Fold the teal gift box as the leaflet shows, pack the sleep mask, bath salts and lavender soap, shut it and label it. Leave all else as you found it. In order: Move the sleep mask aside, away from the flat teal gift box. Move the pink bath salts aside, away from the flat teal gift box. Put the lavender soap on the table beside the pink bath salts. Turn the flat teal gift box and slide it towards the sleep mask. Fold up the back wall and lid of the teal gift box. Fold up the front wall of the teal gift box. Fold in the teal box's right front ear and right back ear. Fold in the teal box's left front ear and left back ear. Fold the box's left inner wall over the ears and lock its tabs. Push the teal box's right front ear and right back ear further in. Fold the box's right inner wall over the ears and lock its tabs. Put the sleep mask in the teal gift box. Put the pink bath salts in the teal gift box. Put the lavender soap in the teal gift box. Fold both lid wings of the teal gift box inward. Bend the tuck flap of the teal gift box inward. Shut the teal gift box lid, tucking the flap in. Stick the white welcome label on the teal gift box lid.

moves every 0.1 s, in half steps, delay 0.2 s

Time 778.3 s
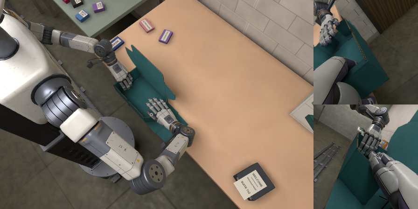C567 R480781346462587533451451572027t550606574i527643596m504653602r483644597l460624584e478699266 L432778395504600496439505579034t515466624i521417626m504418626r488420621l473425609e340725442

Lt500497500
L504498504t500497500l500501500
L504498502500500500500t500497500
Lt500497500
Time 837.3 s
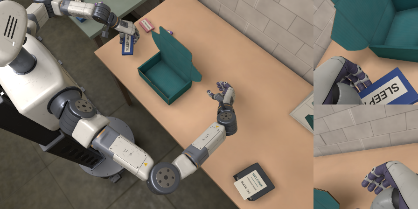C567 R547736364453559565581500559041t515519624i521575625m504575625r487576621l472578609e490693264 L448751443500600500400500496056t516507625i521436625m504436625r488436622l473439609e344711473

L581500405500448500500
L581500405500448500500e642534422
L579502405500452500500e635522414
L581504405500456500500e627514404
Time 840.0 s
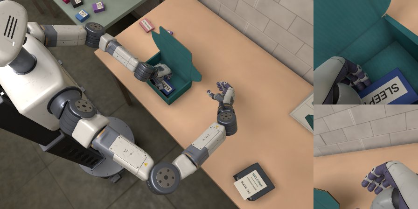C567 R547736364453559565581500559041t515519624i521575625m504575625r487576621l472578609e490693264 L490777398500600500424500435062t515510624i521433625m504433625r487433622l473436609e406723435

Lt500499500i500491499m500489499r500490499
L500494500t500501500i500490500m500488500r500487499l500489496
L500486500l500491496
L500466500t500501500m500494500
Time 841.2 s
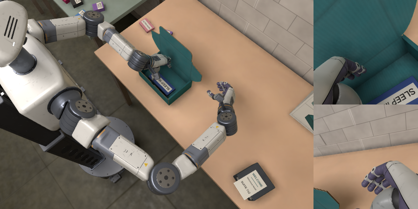C567 R547736364453559565581500559041t515519624i521575625m504575625r487576621l472578609e490693264 L485755401500600500424501435095t515509624i521399626m504398625r487397622l472398604e407712444

L411496593e401490582
L413496593e396486574
L413496593
L424498597
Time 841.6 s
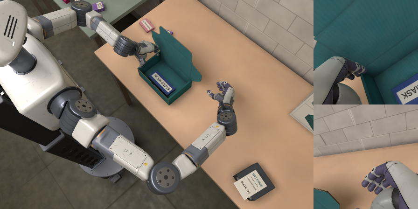C567 R547736364453559565581500559041t515519624i521575625m504575625r487576621l472578609e490693264 L467752420501600500424501435095t515509624i521399626m504398625r487397622l472398604e385711464

L440500602500502502500
L468506608500504500500
L497512614500508500500
L517518621500510500500
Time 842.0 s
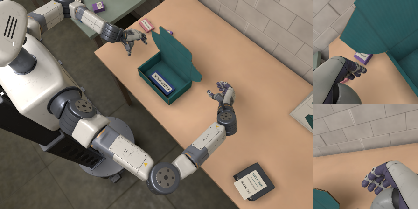C567 R547736364453559565581500559041t515519624i521575625m504575625r487576621l472578609e490693264 L454751437500600500424500435095t515509624i521399626m504398625r487397622l472398604e368708472

L527518623500510500500
L529518624502510500500
L531518624502510500500
L529518622500510500500
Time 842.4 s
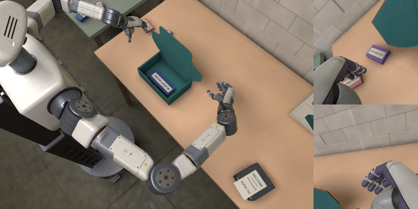C567 R547736364453559565581500559041t515519624i521575625m504575625r487576621l472578609e490693264 L456755463500600500420500441095t515509624i521399626m504398625r487397622l472398604e356704476

L529518617500510498500
L526516599500508498500e516490501
L518512571502506498500e518490501
L510506541
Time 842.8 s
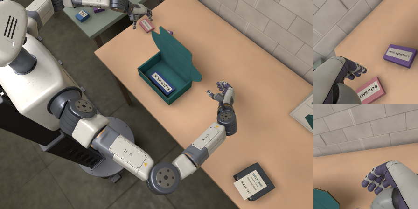C567 R547736364453559565581500559041t515519624i521575625m504575625r487576621l472578609e490693264 L461758484500600500416500446095t515509624i521399626m504398625r487397622l472398604e357703476

L505502518
L502500504500500500500
hold
hold
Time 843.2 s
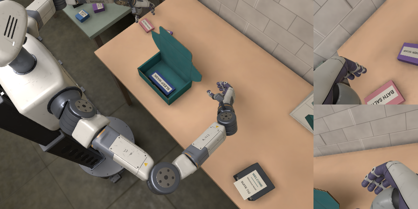C567 R547736364453559565581500559041t515519624i521575625m504575625r487576621l472578609e490693264 L463760494500600500415501448095t515509624i521399626m504398625r487397622l472398604e360701476

L500512500t500493501i500501500m500505500r500504500l500504502
L500526500
L500548502500498500500t500494500m500505500r500504500
L500562502t500496500m500505500r500504500l500502501
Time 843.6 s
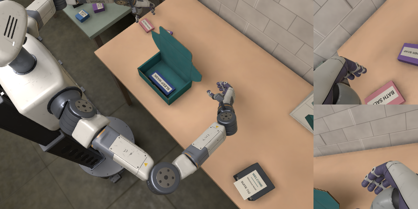C567 R547736364453559565581500559041t515519624i521575625m504575625r487576621l472578609e490693264 L464760494500600500415501448092t515507624i521400626m504399625r487398622l472399604e360701476

L500568502t500496500m500505500r500504500
L502560502t500496500i500496498m500505500r500505500l500502501
L500548502t500496500i500492498m500505500r500505500l500503501
L500534500t500496500m500505500r500505500l500503501
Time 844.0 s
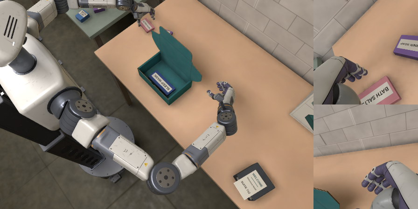C567 R547736364453559565581500559041t515519624i521575625m504575625r487576621l472578609e490693264 L464771495500600500415500447079t515500625i521404627m504406625r487404622l472403606e361706474

L500518500t500496500m500505500r500505500l500502501
L500508500t500496500m500505500r500505500l500511502
Lt500496500m500505500r500505500l500510502
Lt500496500m500505500r500505500
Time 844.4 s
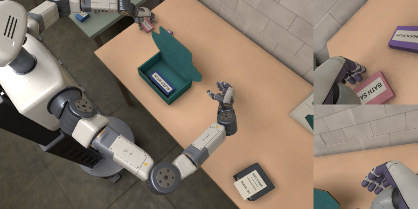C567 R547736364453559565581500559041t515519624i521575625m504575625r487576621l472578609e490693264 L464778495500600500415500447075t515495625i521397625m504412625r487411622l472406607e363710472

Lm500505500r500505500l500504500
L500500500t500497500m500505500r500505500l500504500
Lt500497500m500505500r500505500l500504500
Lt500497500m500505500r500505500l500504500
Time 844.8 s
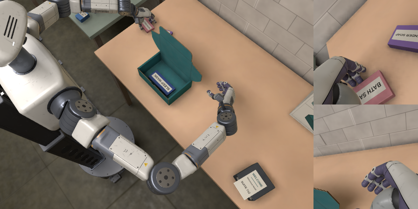C567 R547736364453559565581500559041t515519624i521575625m504575625r487576621l472578609e490693264 L464778495500600500415501447068t515490625i521397625m504418625r488417622l472417609e363710472

Lt500501500m500501500r500497500l500499500
Lt500494499i500503501m500501499r500492500l500491500
Lt500486499i500507502m500503499
Lt500483498i500509502m500505499
